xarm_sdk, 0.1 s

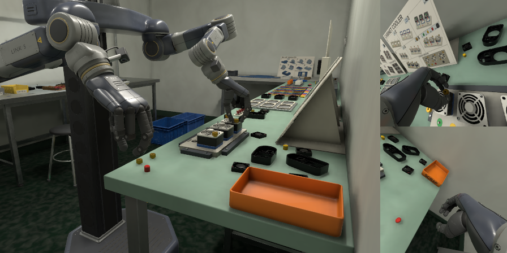R 449 -417 99, 0 0 -100, 100 -1 0, 23, tips 15 28 125, 23 66 126, 6 66 125, -10 40 66, -21 39 59. L 512 32 70, 1 -1 -100, -85 -52 0, 17, tips 15 -31 125, 24 -63 126, 6 -63 126, -10 -41 66, -21 -39 60. Base. Camera 775 -791 267, -45 85 -26, 88 47 0
right.set_servo_cartesian([448.9, -416.6, 98.5, -179.9, -0.2, 89.6])
right.set_gripper_position(205)
right.move_thumb(14.8, 27.7, 124.5)
right.move_index(23.3, 66.1, 125.7)
right.move_middle(6.5, 65.6, 125.2)
right.move_ring(-9.5, 40.0, 66.2)
right.move_little(-21.4, 39.2, 59.5)
left.set_servo_cartesian([512.4, 31.6, 70.3, -179.8, -0.6, -58.6])
left.set_gripper_position(152)
left.move_thumb(14.9, -31.0, 124.5)
left.move_index(23.6, -63.1, 125.7)
left.move_middle(6.4, -63.1, 125.6)
left.move_ring(-9.7, -40.5, 66.3)
left.move_little(-21.3, -39.0, 59.6)
base.move(0.0, 0.0, 0.0)

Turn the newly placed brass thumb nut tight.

right.set_servo_cartesian([448.9, -416.5, 98.7, -179.9, -0.2, 89.6])
right.set_gripper_position(202)
right.move_thumb(14.4, 27.8, 124.5)
right.move_index(23.3, 66.0, 125.7)
right.move_middle(6.3, 65.4, 125.2)
right.move_ring(-9.6, 40.1, 66.2)
right.move_little(-21.3, 39.3, 59.4)
left.set_servo_cartesian([510.3, 31.0, 69.7, -180.0, 0.0, -42.6])
left.move_thumb(15.0, -30.7, 124.6)
left.move_middle(6.3, -63.0, 125.7)
left.move_ring(-9.8, -40.6, 66.3)
left.move_little(-21.0, -39.0, 59.6)
base.move(-0.1, 0.1, 0.0)
